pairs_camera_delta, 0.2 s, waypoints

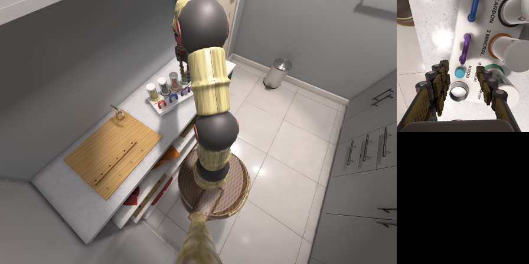R -74 -350 864, 0 46 89, -79 -55 29, 46. Base. Camera 795, 0 -45 -89

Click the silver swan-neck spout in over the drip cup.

position x=-34 y=+24 z=-18 rotation rx=-0.6 ry=+4.1 rz=+9.1 | base forward=+0 left=+0 turn_left=+0.0
